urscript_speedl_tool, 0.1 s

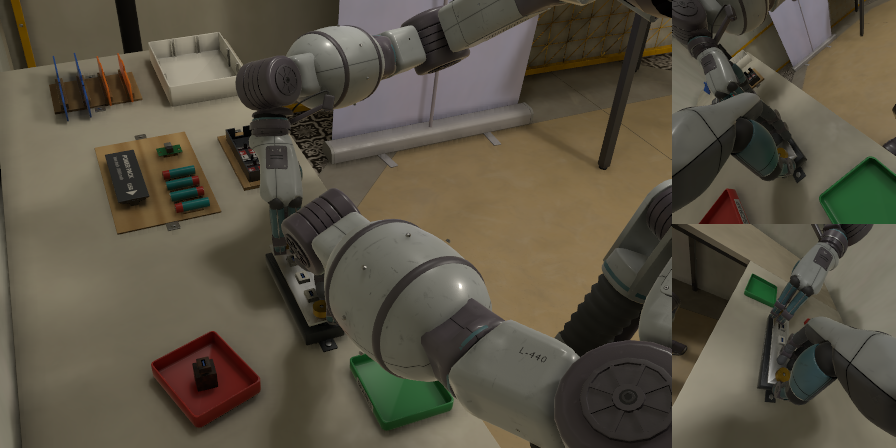R -78 789 1016, -1 100 1, 7 1 -100, 33, tips 21 31 154, 34 84 155, 9 84 154. L -4 790 855, 2 100 0, 17 0 -99, 36, tips 21 -31 154, 34 -85 155, 13 -89 155. Camera 858, 0 60 80, 100 -1 0

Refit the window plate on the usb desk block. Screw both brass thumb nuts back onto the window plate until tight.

speedl(in_tool([0.004, 0.000, 0.002, -0.01, 0.02, -1.40]), a=5) # right
rq_move(184) # right
set_thumb([0.000, 0.000, 0.000]) # right
set_index([0.000, 0.000, 0.000]) # right
set_middle([0.000, 0.000, 0.000]) # right
speedl(in_tool([0.002, 0.001, 0.007, -0.04, 0.00, -1.38]), a=5) # left
rq_move(185) # left
set_thumb([0.000, 0.000, 0.000]) # left
set_index([0.000, 0.000, 0.000]) # left
set_middle([-0.004, 0.009, -0.004]) # left
